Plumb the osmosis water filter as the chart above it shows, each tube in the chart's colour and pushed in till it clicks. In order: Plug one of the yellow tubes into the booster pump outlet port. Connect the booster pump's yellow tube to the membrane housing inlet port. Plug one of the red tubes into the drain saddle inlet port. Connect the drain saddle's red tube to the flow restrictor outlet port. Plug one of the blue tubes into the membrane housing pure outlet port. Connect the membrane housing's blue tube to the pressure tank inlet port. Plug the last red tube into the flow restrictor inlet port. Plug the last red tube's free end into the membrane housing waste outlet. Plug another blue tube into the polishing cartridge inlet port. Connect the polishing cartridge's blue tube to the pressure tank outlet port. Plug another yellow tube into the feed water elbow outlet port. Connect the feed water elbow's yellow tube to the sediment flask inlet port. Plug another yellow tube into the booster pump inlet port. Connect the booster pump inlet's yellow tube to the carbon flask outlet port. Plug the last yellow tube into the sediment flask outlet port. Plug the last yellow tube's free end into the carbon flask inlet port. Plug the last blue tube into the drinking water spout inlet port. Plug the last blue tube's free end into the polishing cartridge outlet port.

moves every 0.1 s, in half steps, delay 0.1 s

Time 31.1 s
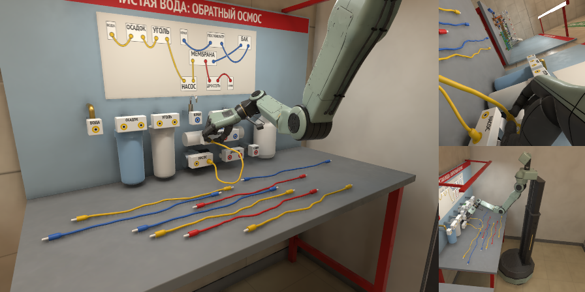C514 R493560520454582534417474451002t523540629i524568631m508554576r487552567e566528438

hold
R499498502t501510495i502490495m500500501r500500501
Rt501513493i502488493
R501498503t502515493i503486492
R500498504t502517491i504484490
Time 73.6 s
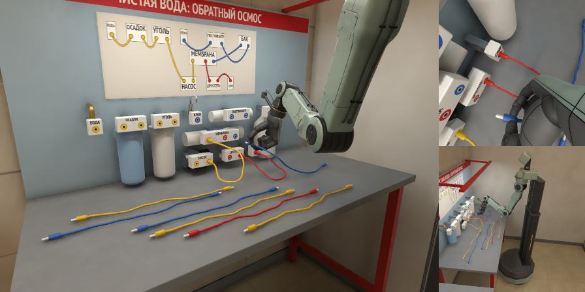C514 R533563521420559491552576538001t522541628i525568630m508553576r487551568e574532431

R461490563498514499500
R468496546
R482498524501502498500
hold
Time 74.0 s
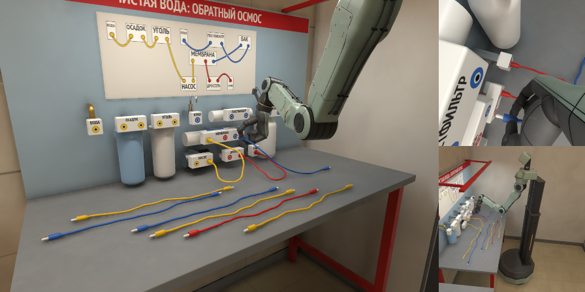C514 R525561533420560497556577531001t522541628i525568630m508553576r487551568e570527439

Rt502511495i502489495m500501500r499501500
Rt501507497i501493497m500501499r499501499
Rt501506498i500494498
R503500504i500494497
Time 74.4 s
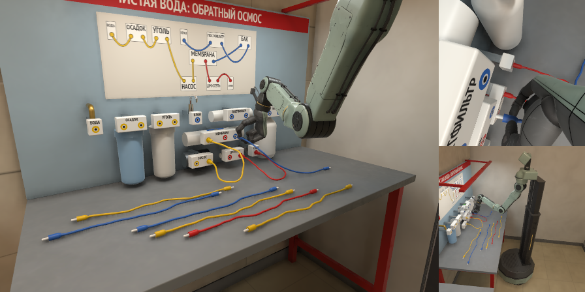C514 R525561534420560498557576531001t522540628i525568631m508554575r486552567e570527440

R503502506
R498500508m500500501
R495500509
R493500508
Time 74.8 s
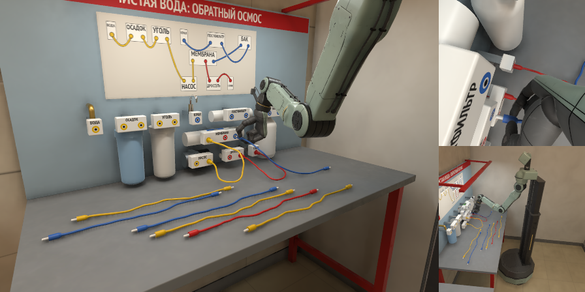C514 R525561535420560498557576531002t522540629i525568631m508554575r486552567e570526441

R493500508
hold
hold
Rt502508497i501492496r500500501
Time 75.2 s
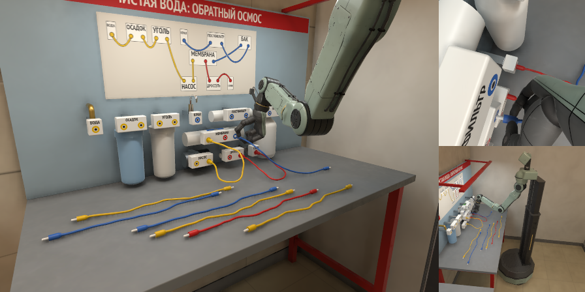C514 R524561537420560498557576531002t521540629i525568631m508554576r486552567e569525442

Rt502506497i501493496
Rt502508496i501492495
R502500496t503510496i502491495
R504500493t503511495i502490494
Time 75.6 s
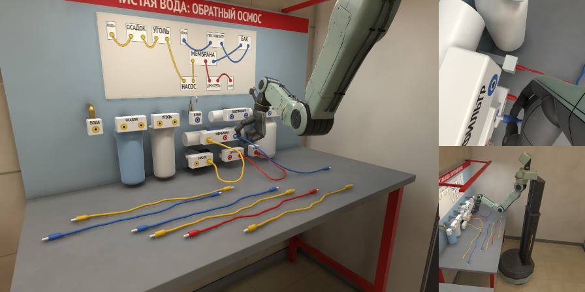C514 R524561537420560498557576531002t521540628i524568631m508554576r486552568e569525442

R505500491t502507497i501493496m500500499r500500499
R507500492t502506498i501494497
hold
R501500498
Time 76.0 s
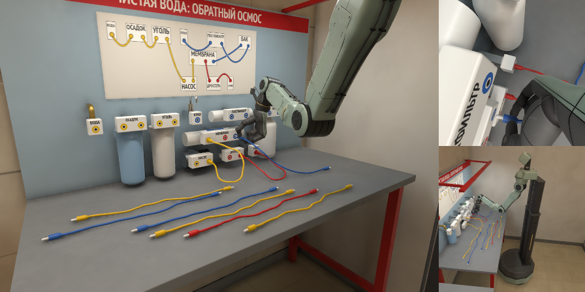C514 R525561535420560498557576531002t522540628i525568630m508554575r486552567e570526441

Rm500500501
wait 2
R499500502
R498500504
R497500505
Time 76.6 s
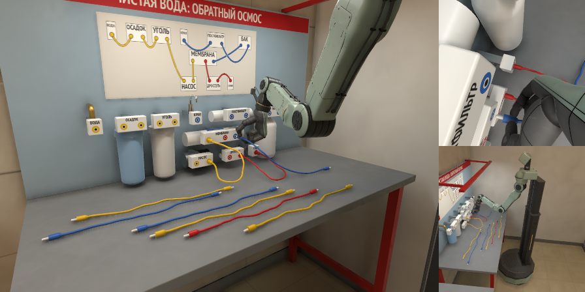C514 R525561535420560498557576531002t522540629i524568631m508554576r486552567e570526441

R497502505
R496500507
R495498509
hold
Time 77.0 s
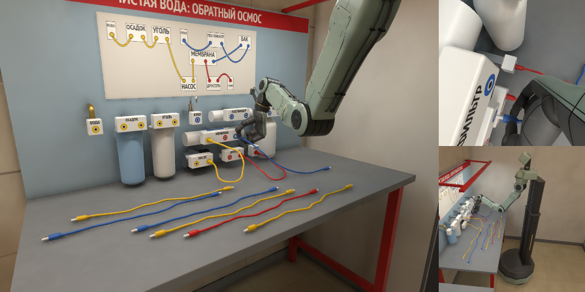C514 R524562536420560498557576531002t522540629i524568631m508554576r486552567e569526442

hold
hold
R496500498t502510495i502491495r500500501
R496500500t502513494i502488493
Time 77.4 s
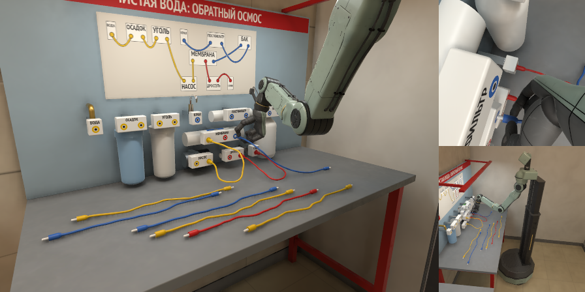C514 R524561537420560498557576531002t522540629i525568631m508554576r486552567e569525442

R495498502
R494498503
R492498507t503515493i503485492
R492498511t503518491i504483490
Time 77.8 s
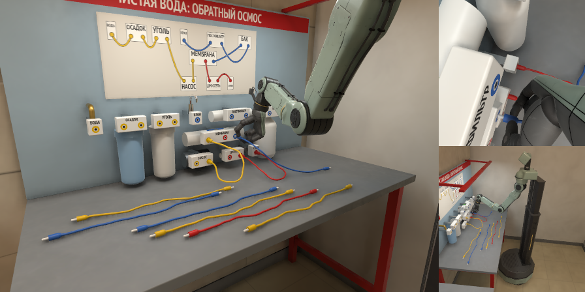C514 R523561537420560498557576531001t521541628i524568630m508554576r486552568e569525443

R491496513t504520489i504481488
R488496514t505523488i505478486
R490498510t505525486i505476484
Rt506526485i506475483
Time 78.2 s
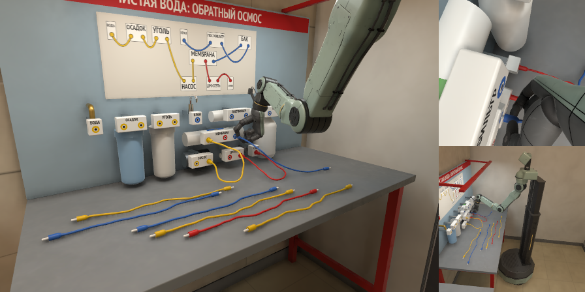C514 R522561539420560498557576531000t520542628i525568630m508554576r486552568e568524444

hold
hold
R496500503t503514493i503486492
R501500498t501500500i500499500
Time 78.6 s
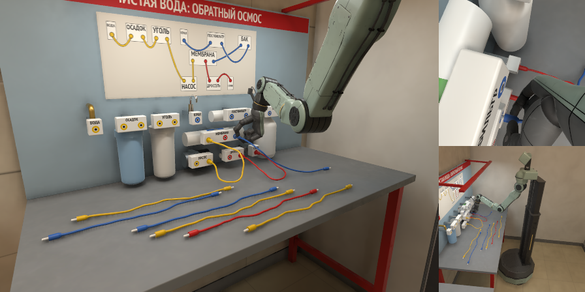C514 R522561539420560498557576531000t521542628i524568630m508554576r486552568e568524444

Rt500499500i499500500
R499500497i499501500
R501500494t500500499
R503500490t500499499i500501499
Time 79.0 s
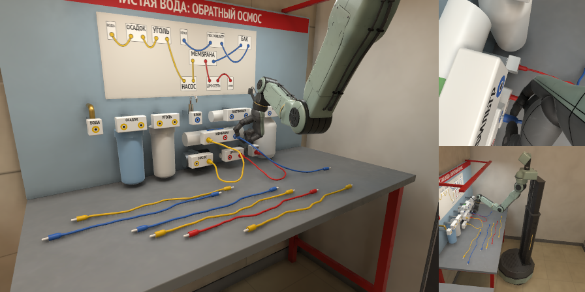C514 R522561538420560498557576531003t521540629i524570631m508554576r486552568e568524444

R503502486t499496499i499504499
R501504485t499495500
R500502488t500498501
Rt501501501i500502500m500499506r500498505
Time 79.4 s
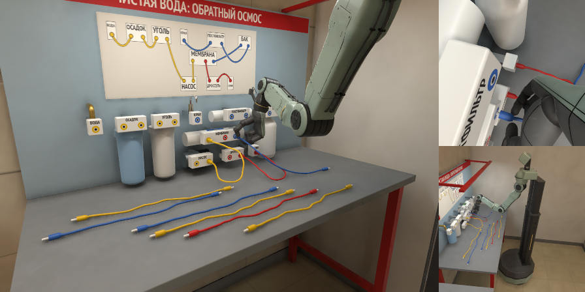C514 R523562535420560498557576531009t520536628i524574630m508554576r486552568e569526441

Rm500500507r500499506
Rt501501500m500500507r501499506
Rm500500507r501499506
Rt501500500m500499506r500499505
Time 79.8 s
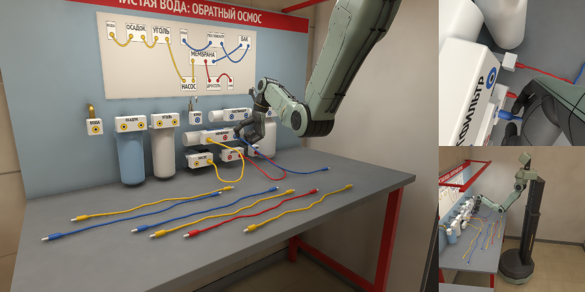C514 R523562535420560498557576531008t521537629i524575630m508554583r486550574e569526441

R501502498t501501500i500499500m500499505r500499505
Rt500504500i500495500
Rt500504500
Rt500504500i500495500
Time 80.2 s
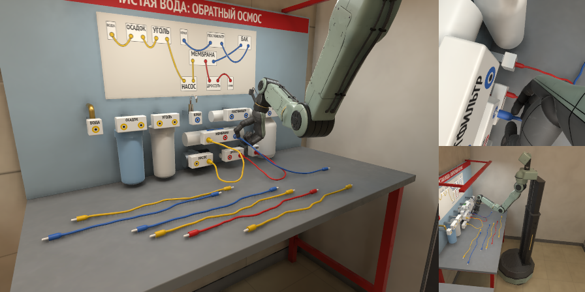C514 R523562535420560498557576531004t522540629i524573630m508552589r487549580e569526441

Ri500495500
Rt500502500i500495500
Rt500503500i500499500
Rt501503498i501496498
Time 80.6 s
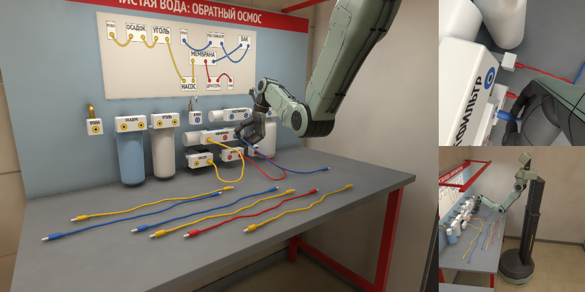C514 R523562535420560498557576531000t522542629i524568631m508552589r487549580e569526441

Rt501510495i502489494m500500497r500500497
R498500499t502515492i503484491m500499496r500500496
Rt502515492i503484491
R497498501t502516491i503484490m500500496r500500497
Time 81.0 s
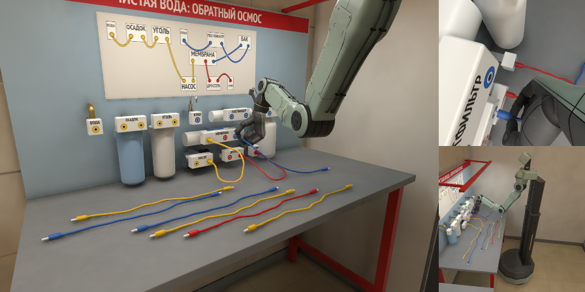C514 R523562535420560498557576531000t522545628i526566630m508552586r487549577e569526440

R495496504t503518489i502481488m500500496r500500497
R493494510t503521488i503479487m500500496r500500497
R489494517t504523486i505478485m500500496r500500497
R486494522t504524485i505477484m500500496r500501497
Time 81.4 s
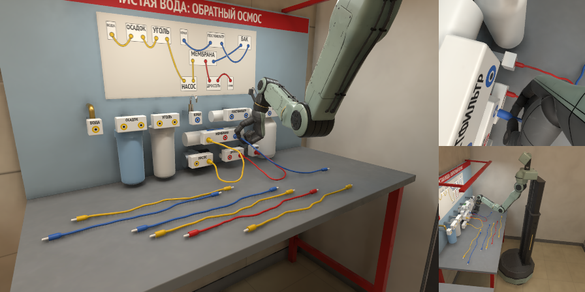C514 R523562535420560498557576531000t521546627i525566630m508552582r487549573e569526441

R483494527t505524485i505476484m500500496r500501497
R482494529m500501497r500501497
R484494525r500501497
R484490525
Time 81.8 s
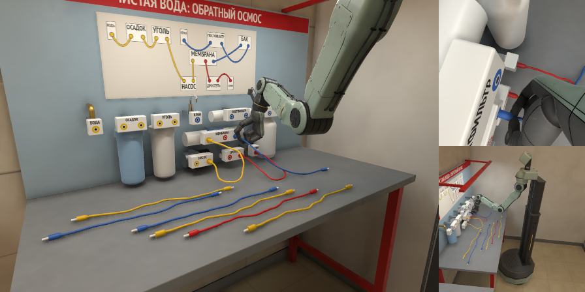C514 R522562536420560498557576530000t520547627i525566630m508553577r487550569e568525443

R484492525502498501500m500501499r500502498
R490494515
R496496503
R496496503
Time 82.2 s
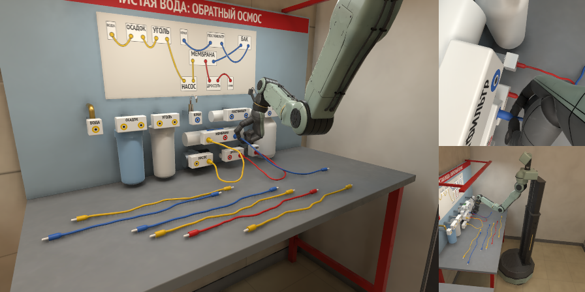C514 R522562536420560499557577530000t520547627i525566630m508554576r487552567e568525443

hold
Ri505476484
hold
R494496503
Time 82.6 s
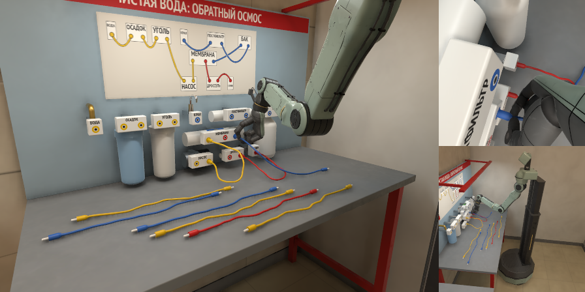C514 R522562536420560498557577530000t520547627i525565630m508554576r487552567e569525442

R497498501t505515491i504484490m500500503r500498503
R499500497t503500499i500499498m500499507r500498506
R500500496t502490502i499511501m500497510r500497510
R505498496t502488502i498513501m500499510r500500508
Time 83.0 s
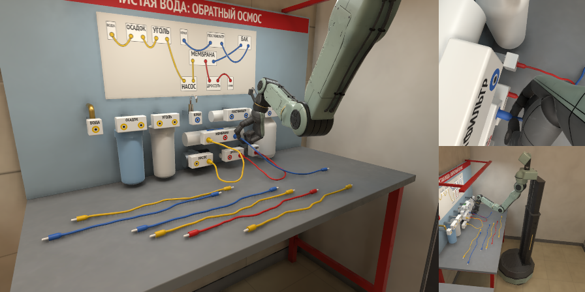C514 R522562536420560498556577531000t521546627i525566630m508553581r487550571e569526442

R526486489t501488503i498512501r500499506
R549474486503498499500t500495501i499504500m500501504r500499503
R562482491512488495500t500499500r500499502
R566496500523474492500t500502499i500498500
